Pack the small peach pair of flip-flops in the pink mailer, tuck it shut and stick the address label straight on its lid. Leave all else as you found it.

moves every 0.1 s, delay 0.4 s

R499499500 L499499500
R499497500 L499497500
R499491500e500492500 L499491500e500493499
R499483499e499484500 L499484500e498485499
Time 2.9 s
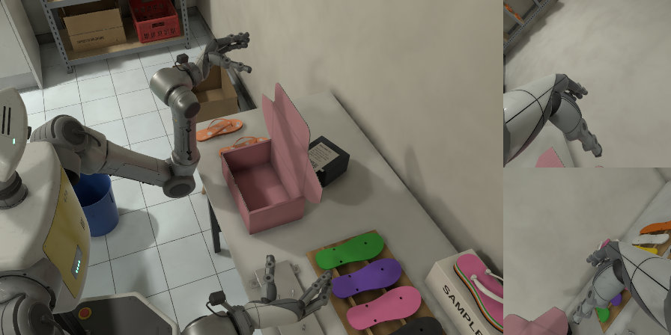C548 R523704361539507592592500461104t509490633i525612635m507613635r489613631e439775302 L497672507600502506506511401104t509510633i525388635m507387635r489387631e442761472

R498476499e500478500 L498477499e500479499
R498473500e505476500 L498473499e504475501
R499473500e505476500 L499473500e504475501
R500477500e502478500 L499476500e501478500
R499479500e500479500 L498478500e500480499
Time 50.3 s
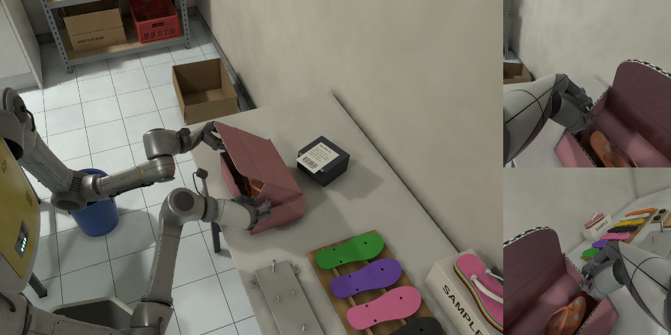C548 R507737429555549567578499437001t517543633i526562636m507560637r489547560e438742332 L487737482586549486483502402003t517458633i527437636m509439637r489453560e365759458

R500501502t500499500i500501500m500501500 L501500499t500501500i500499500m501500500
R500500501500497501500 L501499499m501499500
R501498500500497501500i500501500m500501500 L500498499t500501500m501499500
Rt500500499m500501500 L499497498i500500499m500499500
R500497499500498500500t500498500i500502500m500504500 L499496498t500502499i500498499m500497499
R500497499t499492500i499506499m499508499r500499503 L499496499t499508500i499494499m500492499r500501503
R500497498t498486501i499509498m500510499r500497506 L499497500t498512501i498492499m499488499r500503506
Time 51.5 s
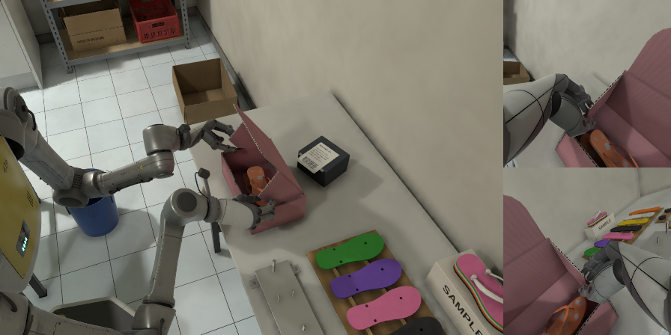C548 R508736429552550570580500440027t515529634i525573635m507571636r489544566e439741330 L487736482585550482480500402028t515471634i526426635m508427636r489456565e365759460

R470493487498499499500 L471495492501501500500t499504500
R472487487495498496500 L477492508502506499500e474495520
R474481487491497494500 L485488526504511498500t500499500e472486545
R475476489488496491500 L493486539505514497500e472478561
R477472490486496490500 L499485543506516496500e475470566
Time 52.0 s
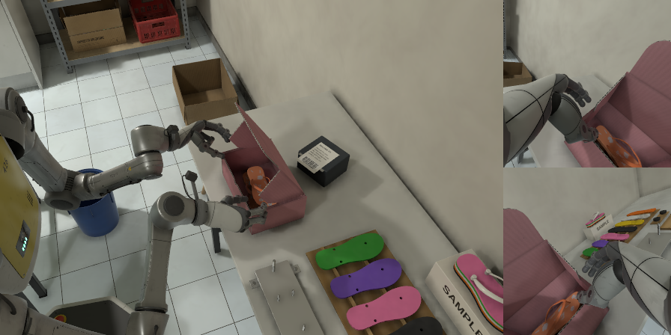C548 R498733424551550570581499442039t514523634i525579635m507578635r489543571e436744326 L477734479585550482479500402058t512487634i526413635m507413635r489457571e357760458

R480470493485496490500 L509485538506517496500
R482469498485495490500 L519488531506517496500
R486469505486495489500e523481513 L529490525506517496500
R488469511486495489500e525477518 L535492521506517496500
R489469515485495489500e523475523 L539492519506516496500
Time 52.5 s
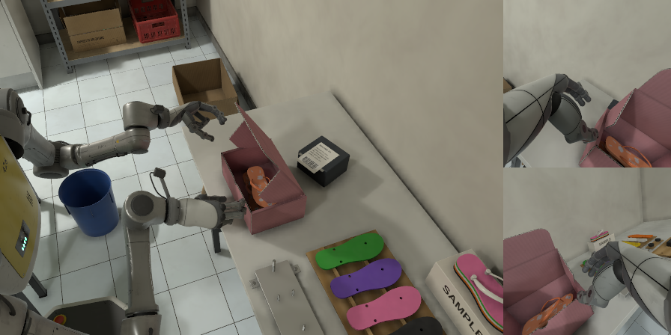C548 R485721419555557562583474450039t514523634i525579635m507578635r489543571e440741324 L475727496580548465455511411058t513486634i526412635m507412635r489457571e344747488

R490468516485495490500e521474525 L539492518506516496500
R491468516486495490500e521473524 L538492515507516496500
R491469516486495490500e520472523 L539493512507516497500
R493474517487496490500e517473522 L538496504506515497500
R496478517488496491500e514474519 L536498497505513497500
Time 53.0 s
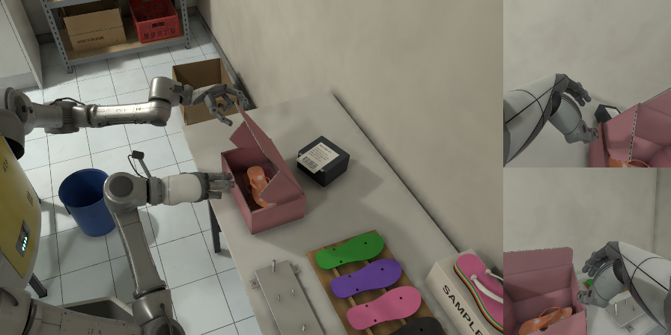C548 R479705424561561551579447469039t514523634i525579635m507578635r489543571e452729334 L493724506570548446431523431058t513486634i526412635m507412635r489457571e354726513

R499482519488496491500e512475517 L537501490505512497500
R502485523488496491500e511476516 L538502486506512497500e561448503
R505489527488495491500e510476515 L540503482506513497500e565462492
R508492531487495491500e510475515 L542505477506514497500e569475481
R510494532487495491500e508475515 L541506472506514497500
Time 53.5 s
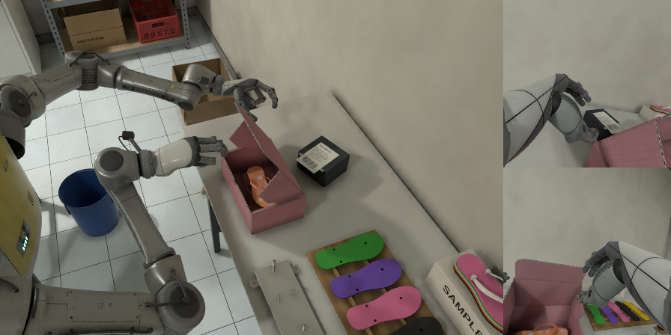C548 R477692434569561540569429490039t514523634i525579635m507578635r489543571e461715345 L514724505556549433417533455058t513486634i526412635m507412635r489457571e378694528

R509495530489495492500e506477514 L533508469506513498500
R507496524491496493500 L523509468505511498500
R504497515494497495500 L513510471504508498500
R502498508497498497500 L506509476503505499500
R500498503 L503506483502503499500
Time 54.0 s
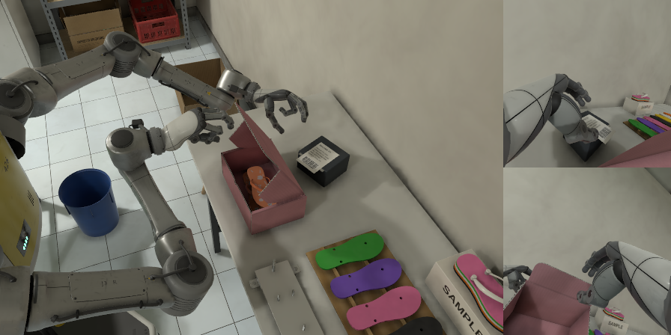C548 R482688451575558531557419513039t514523634i525579635m507578635r489543571e465702354 L534729493541554426411541481058t513486634i526412635m507412635r489457571e410682518

R499499500500499500500 L501503489
L500501495
L499499497500500500500
hold
hold
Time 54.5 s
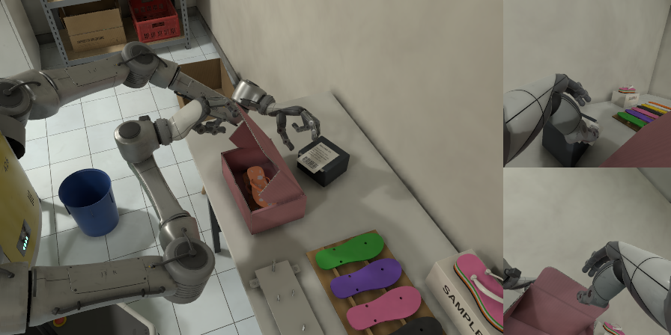C548 R484687455578556529552417520039t514523634i525579635m507578635r489543571e466698356 L538733482535556425411544492058t513486634i526412635m507412635r489457571e418686512

Rr499498503
Rr498501507
Rr498501507
Rr498502507
Rr499502507
Rr500503507
Rr501503507
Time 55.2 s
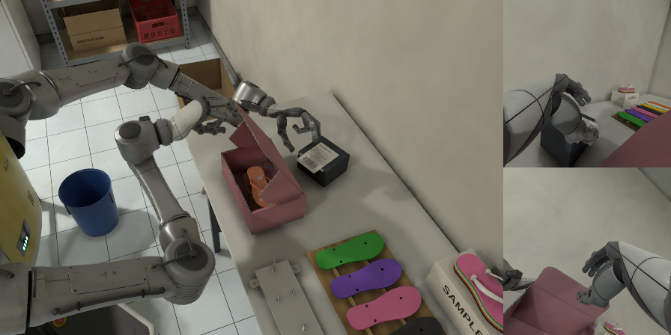C548 R484687455577556530552417520039t514523634i525579635m507578635r488543576e466698356 L538733482535556425411544492058t513486634i526412635m507412635r489457571e418686511

Rr501504507
Rr500504507
Rr500505507
Rr500505507
Rr500506507
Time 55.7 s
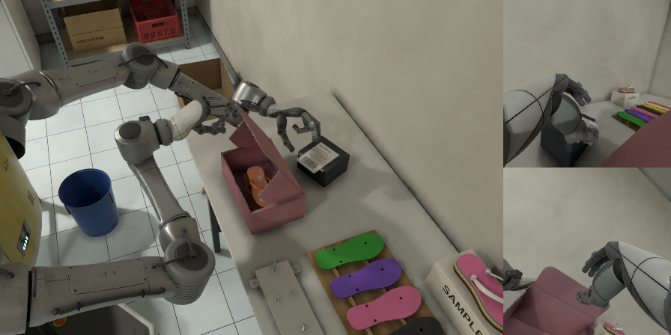C548 R484687455577556530552417520039t514523634i525579635m507578635r487547587e466698356 L538733482535556425411544492058t513486634i526412635m507412635r489457571e418686511

R501499499r500506507 L499500498
R511500503r500507506 L499507493
R521502507500499500500r500507506 L500515487
R522507507r500508506e503496497 L500518485
R519510505r500508506 L499517487
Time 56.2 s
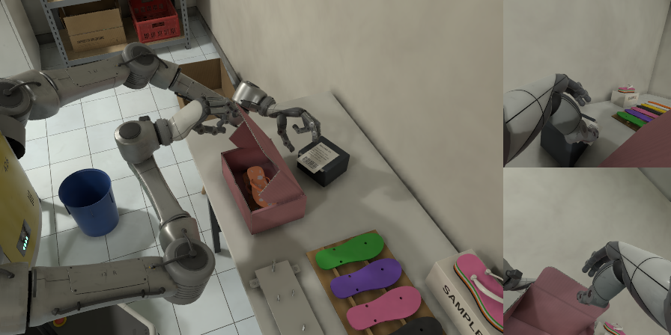C548 R484687455577556530552417520039t514523634i525579635m507578635r488555598e466698356 L538733482535556425411544492058t513486634i526412635m507412635r489457571e418686511

R513510504r500508505 L496511491
R509510503r500509505 L494506495500499500500
R505507502r500509504 L495502497
R503504500r500510504
Rr500510504
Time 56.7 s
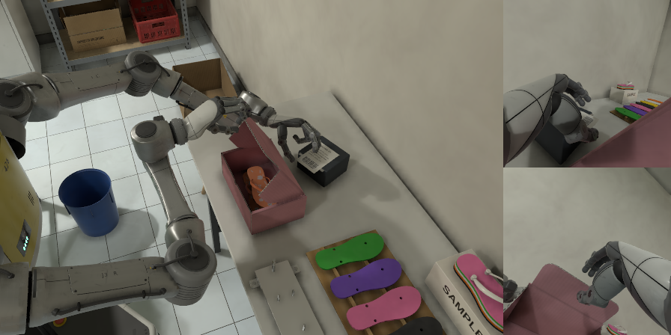C548 R494691459577556530552417521039t514523634i525579635m507578635r488566608e466698355 L538742476534556425411544492058t513486634i526412635m507412635r489457571e419692509

Rr500510503
Rr499511502
Rr499511502
Rt501507500i500493500m500492500r501495503
Rt502515501i502493501r501495503
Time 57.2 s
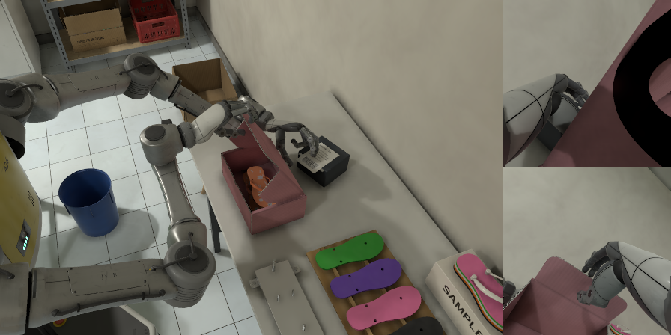C548 R497694460577556530552417521039t514523634i525579635m507578635r487581615e466699354 L537743476535556425411544491058t513486634i526412635m507412635r489457571e418693509

Rt504523497i500487497m499487496r501497503
Rt504524495i499487497m499488495r499512501
Rt505526491i498487496m499488494r499512501
Rt504520493i498488495m500488494r499512501
Rt505525488i498488495m500488494r499507501
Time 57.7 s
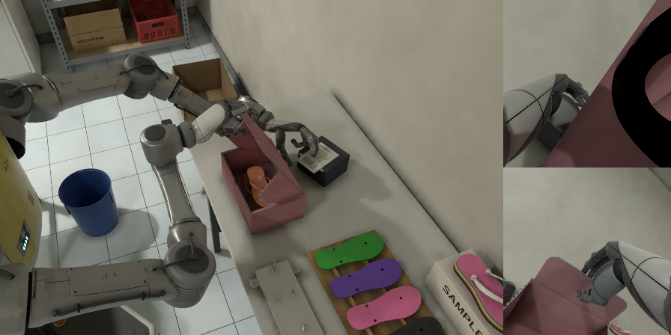C548 R497694460577556530552417521024t515532635i526573636m507571635r488585619e466699354 L537743476535556425411544491058t513486634i526412635m507412635r489457571e418693509

Rt506526486r500506501
Rr500505501
hold
Rr500504501
Rr500503501
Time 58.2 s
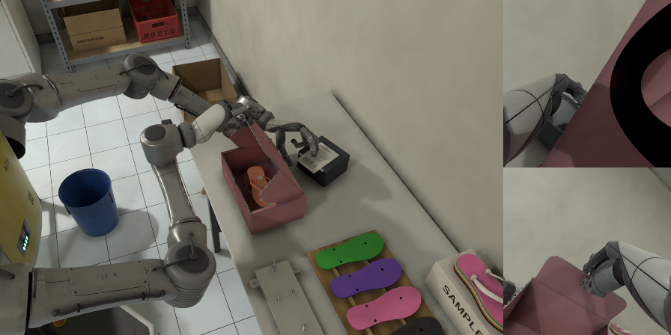C548 R497694460577556530552417521000t518549632i525563633m507564631r487600622e466699354 L537743476535556425411544491058t513486634i526412635m507412635r489457571e418693509

hold
R498499498 Lt500502500i500498500m500498500
R493504497501500498500 L499499498500502500500t499505500i500495500m500495500
R488508494502500496500 L499499497500504500500t499508500i500492500m500491500
R485511493502500495500e498508497 L499499497500505500500t498510500i500490500m500489500
R486512493502500495500 L499498497500505500500t498510500i500490500m500490500
R486512493502500496500 L499498497500505500500
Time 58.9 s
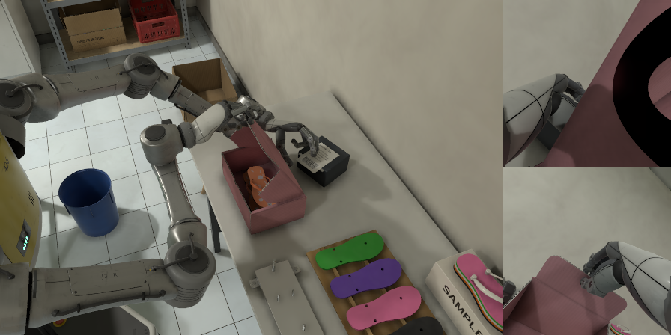C548 R496694460577556530552417521000t519549631i525563633m507564631r487607623e466699354 L537743476535556425411544491059t512487634i526411635m507412635r489457571e418693509

R486512493502500496500 L499498498500504500500m500497500
R487514494503500493500 L498499498500503500500t500502500
R488515494504500491500
R489517495504500490500e495509499
R491518496504500490500e495508501
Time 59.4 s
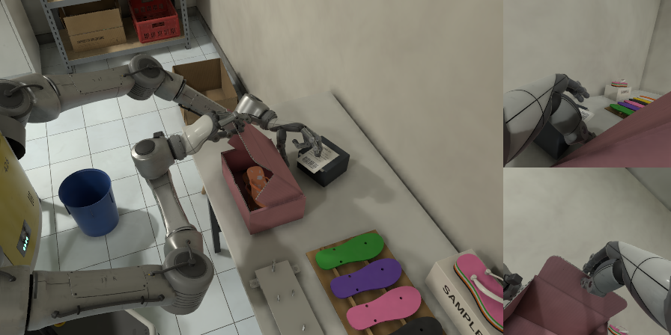C548 R489700457581548532545412518000t519549631i525563633m507564631r487607623e464705353 L537743475528556422410544499085t510500634i526398635m507398635r489457571e423692505

R493519496504500491500e494509501 L499499498
R496520497504500492500e493510502
R499522498504501490500e492510504 Lt500502499
R502523499504501489500
R506523501504500490500
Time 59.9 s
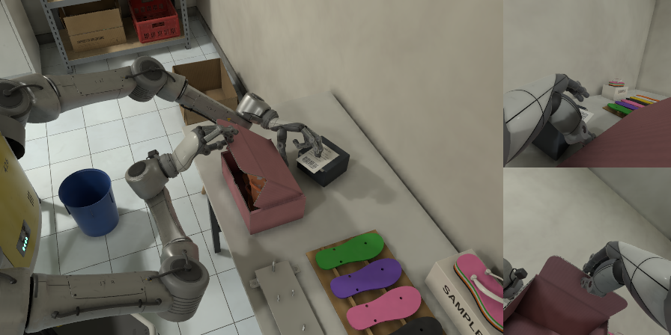C548 R483708455588531536529405512000t519550631i525563633m507564631r487607623e461710352 L537743475527556421410544501086t510500634i526398635m507398635r489457571e424692504

R510522503503500493500 Lt499508498
R512522504501500496500r500503501 L498499496500499501500t499510498
R511520503500501499500 Lt498512498
R506512501t505523487i498485495r500503501 Lt498512498
Ri498487495m499489495r500504501 Lt498512498
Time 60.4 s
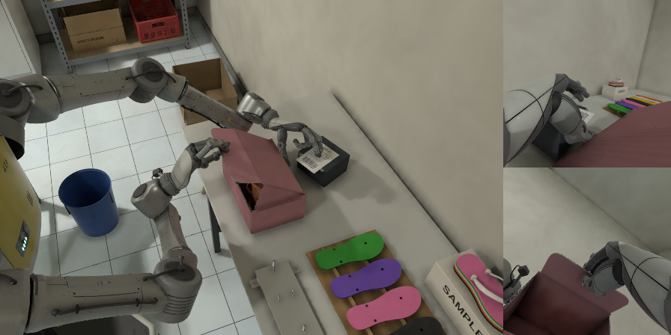C548 R481717454592511538510401504000t520555629i526567634m507567632r487607623e457715354 L537743475527556421411545501080t511494634i526398635m507398635r489457571e424693503

R503501500t506526485m499489496 Lt498512498
Rr500504501
Lt498511498
Rt500501500i499494500m500493501r501496504
Rt497484502m500494501r500505500
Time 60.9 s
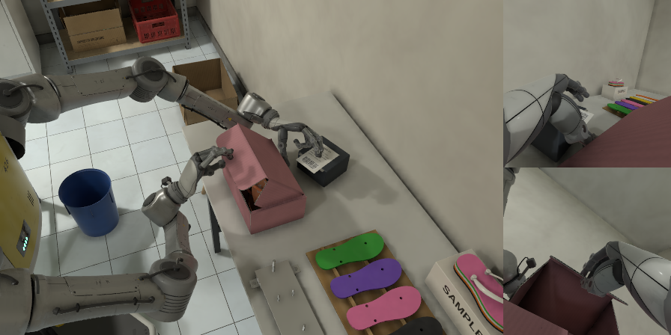C548 R484723455593507537506400502001t519550631i526566634m507567632r487612625e455717356 L537743475526556421410544501085t511499634i526398635m507398635r489457571e424692504

Rt496480503r499506499 Lt499509497
Rt496478502r499509498
Rt496477501m500499500r499506499 Lt499505498
Rt497479499i500498500r500505499
Rt497483498m500499500r500505499 Lt500503499
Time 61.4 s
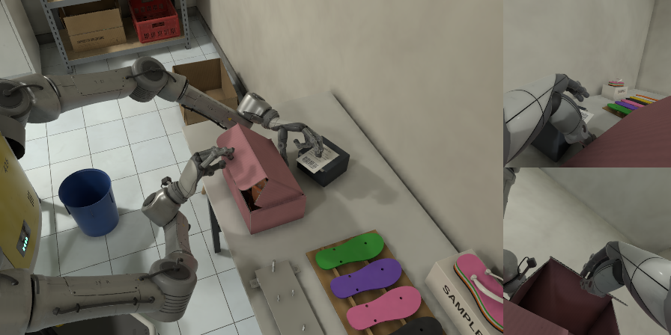C548 R484723455593507537507400503006t517541633i525562634m507564633r487616627e455717356 L537743475526556421410544501089t510503634i526398635m507398635r489457571e424692504

Rt499491498i499497500m500498500r500504499 Lt500502499
Ri499496499m500497500r500504499
Rt500499500i499495499m500496500r500504499
hold
Rm500497500r500503499
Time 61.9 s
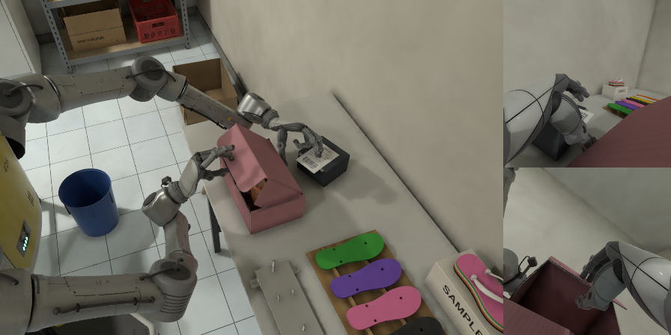C548 R484723455593508537508400503035t512510634i525560634m507562633r486626625e455717356 L537743475526556421410544501090t510504633i526398635m507398635r489457571e424692504

Ri499497500m500497500r500503499
R502500499499500501500r500503499
R503501500497500507500m500497500r500503499
R505501501494500514500i500497500m500497500r500503499e505497494
R505502501493500518500m500497500r500503499e506496493 Lt499504498
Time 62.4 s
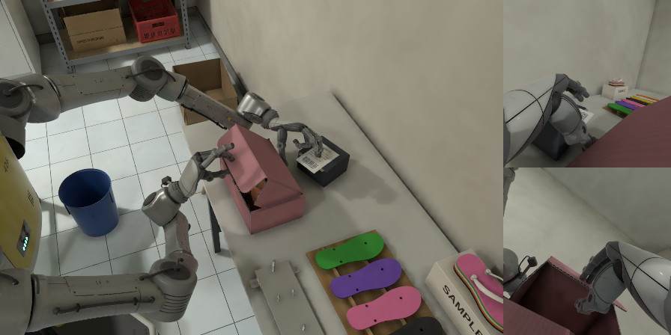C548 R484723455593508537508400503034t512508633i524557634m507559634r486631623e455717356 L537743475526556421410544501088t510502633i526398635m507398635r489457571e424692504

R505502500493500518500i499496499m500496499
R504502500493500517500i499496499m500496500
R504502501493500517500
R504502501493500517500i500496499m500498500
R504501501493500517500m500498500e503496499
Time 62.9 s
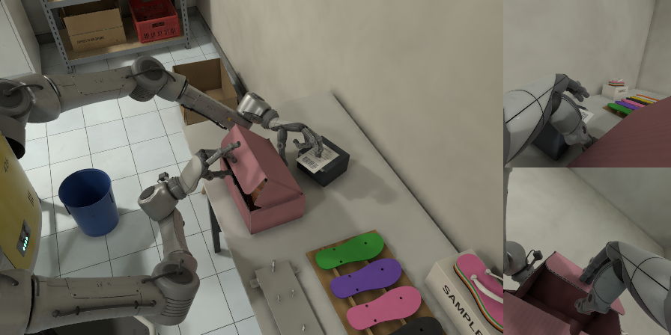C548 R486725456589530536528405511031t512508633i523554634m507557635r486637622e457716352 L537743475526556421410544501088t510502632i526398635m507398635r489457571e424692504

R504499500493500517500m500498500e504494501
R503498500493500517500i500501500m500498500e503495502
R503499500493500517500i500501501 Lt499505499
R503498501493500517500i500502501
R502498501493500516500i500501501
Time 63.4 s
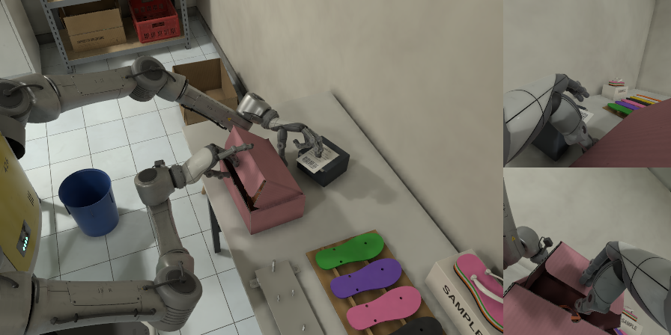C548 R488728457574560530556420522026t512508633i523549633m507551634r486637622e459715350 L537743475526556421410544501089t510503632i526398635m507398635r489457571e424692504

R501497500495500513500m500501501e502493506 L498499499
R501498500496500509500i500499499m500500501
R501499499498500505500
R501500499499500503500
Rm500502501
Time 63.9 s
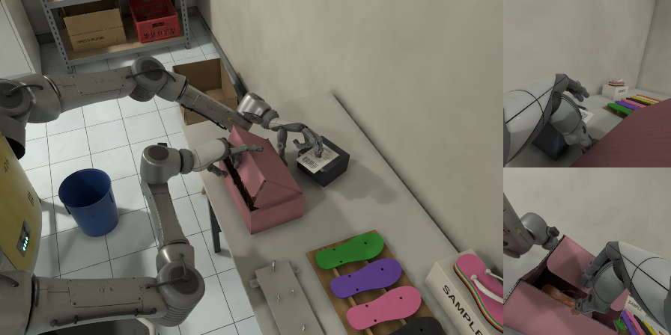C548 R488728457551583521577445531024t512508633i522549634m506548633r486637622e459713352 L537743475526556421410544501090t510504632i526398635m507398635r489457571e424692504

hold
hold
Rr502487507 Lt499504499
hold
Rr502487506 Lt499505499
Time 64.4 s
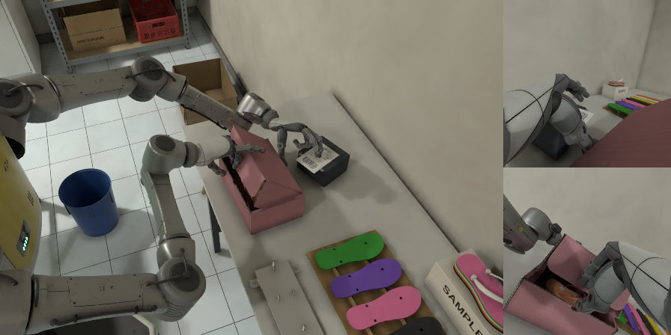C548 R488728457545588518581452533023t512508633i522548632m506546632r486637622e460712353 L537743475526556421410544501090t510504632i526398635m507398635r489457571e424692504

Rr501491503
hold
Rr500495501
Rr500493502
Rr500490503
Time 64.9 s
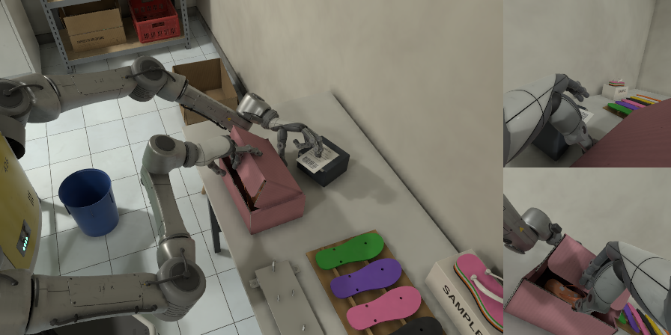C548 R488728457545588518581452533022t512508633i522548632m506546632r488621629e460712353 L537743475526556421410544501091t510505632i526398635m507398635r489457571e424692504

Rr501488504
hold
Rr501488504
Rr500490503
R500501499501501499500r500492502
R501505499502500495500r500495501
R501510499504498491500r499497500
R500514499504498491500r499501499
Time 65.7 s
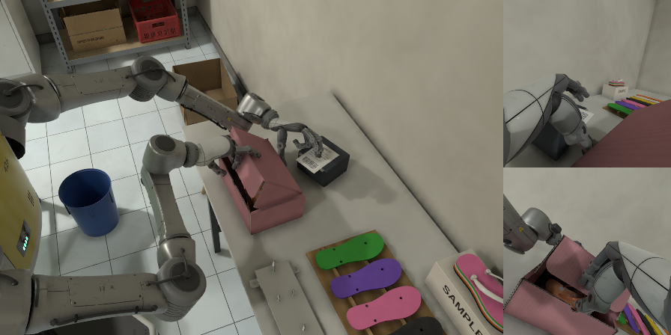C548 R488728457545588518581452533022t512508633i522548632m506544631r489616631e460712353 L537743475526556421410544501092t510506631i526398635m507398635r489457571e424692504

R499515498504499493500r499504498
R497516498503500496500r499507497e497507497
R496515497501500498500r500506498 Lt499504499
R495512497500500501500r501502500
R494511497499500503500r502494504
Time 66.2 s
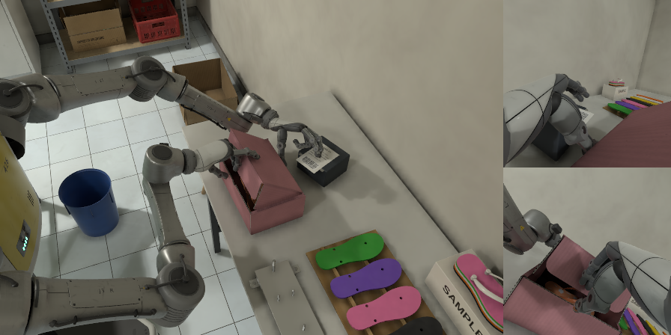C548 R489731457554581523574441532022t512508633i522548632m506545631r488616630e458715350 L537743475527556421410544501092t510506631i526398635m507398635r489457571e424692504

Rr502492504
R498503498
hold
hold
R501501499497500508500
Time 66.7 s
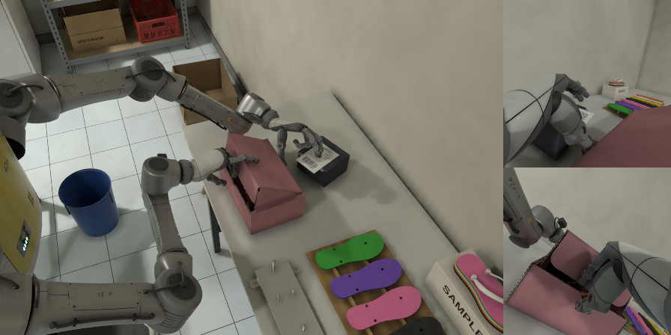C548 R487738456555580523574440532023t512508633i522548632m506546632r488627627e457718350 L537743475526556421410544501092t509506631i526398635m507398635r489457571e424692504

R501501499494500514500
R496503497495500512500
R491508495497500508500r500490504e499501499
R489513494e498504497
R490517494r500487505
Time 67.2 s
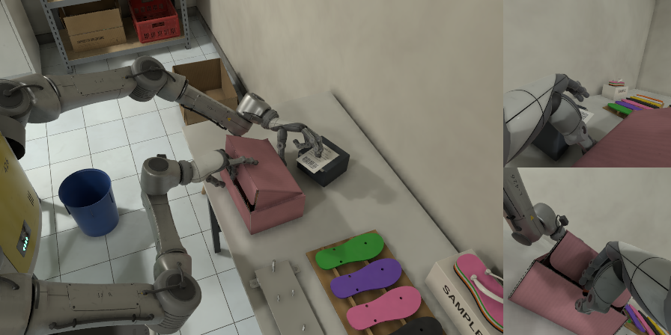C548 R486738456549584521578446533022t512508633i522548632m506544632r489627627e457717350 L537743475526556422410544501092t510506631i526398635m507398635r489457571e424692504

R492520495500500501500m500503501
R495522497r499489505 Lt500502499
R498520498501500499500m500502501r501494503 Lt500499500
R499515499r501497501
R499510499m501503502r501498501
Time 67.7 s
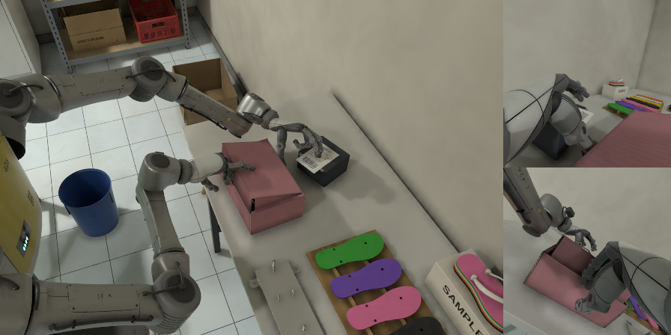C548 R482744454542589518582454535023t512508633i522548632m506546632r489626627e455721349 L537743475526556421410544501094t509508631i526398635m507398635r489457571e423692505

Rr500497501
Rr500495502
Lt500499500
Rm500502500
R500499500 L499497498501499500500t501496501i500502500m500502500
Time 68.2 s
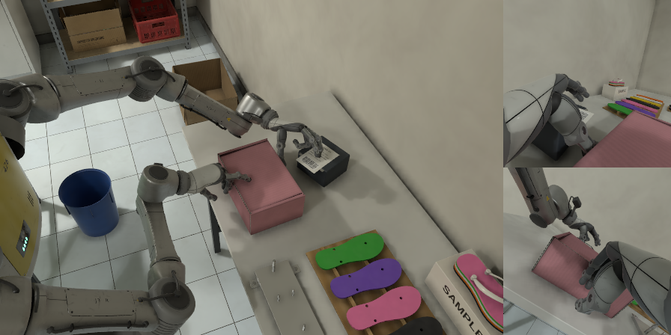C548 R481751453544588518581453535023t512508633i522548632m506547633r490624628e453724348 L537743475527556421410544501093t509507631i526398635m507398635r489457571e423692504

R500486500m500502501r499494502e506492502 L500488499504493502500t501491502i500506500m500505500
R501471499e509487503 L500477499508488504500t502487502i500509500m500509500
R501463496500499500500r500497501e511486500 L499472497511486504500t502486502i500511500m500511500
R501464491501497499500t500501500e513486493 L499474495511486504500t502487501i500511500m500511500
R508470478502492499500e519487471 L499480495511486505500t502489501i500511500m500511500
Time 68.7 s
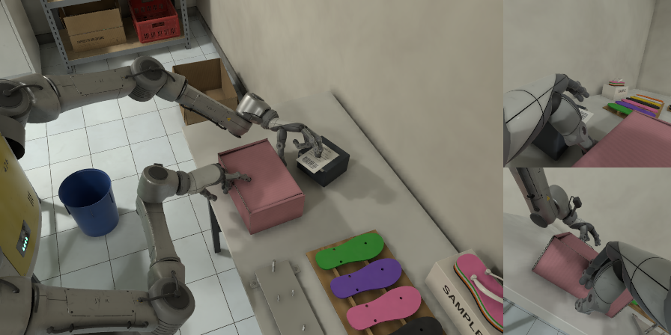C548 R481751453543588518581453535023t512508633i522548632m506547632r490623629e454723348 L537743475528557423410543500089t510504632i526399635m507399635r489457571e421690507

R516477465502486499500t500501501e522486447 L500485495511486505500t502490500i500511500m500511500
R520480457502483498500e522483432 L501490494511486504500t501491500i500505500m500506500
R521482455503482498500e517479427 L502494494511486504500t501492500i500505500m500505500
R521483457503481498500e512477426 L501496495511485504500t500498500i500503500m500504500
R523484459503481498500e506474429 L501497495511485504500t500501500i499500500m499500500
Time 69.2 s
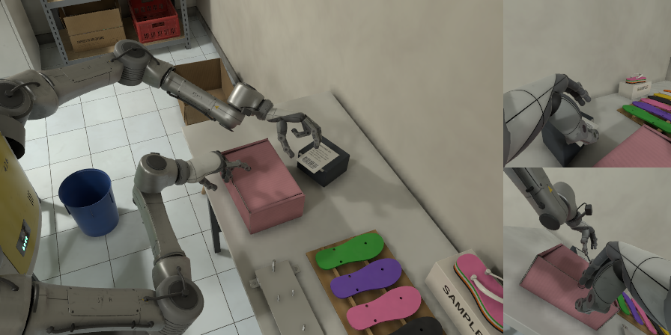C548 R483734448542588523577452541023t512509633i522548632m506549634r490618631e462716336 L538731475539572443409537484053t513485634i526415635m507415635r489457571e410689516

R527488465503481498500e502473438 L502497495511485505500t500497499i500503499m500503499r500500499
R532491471503481498500e499474449 L502497494511486505500t500499500i500501500m500501500r500500501
R536495476504481498500e499476462 L502498493511486505500t500498500i500501500m500501500r500500501
R538497480504480498500e500477474 L503499493511486505500t500494499i500502500m500503500r500500499
R539498481503480498500 L503501493511486505500t500499500i500500501m500500501r500500499
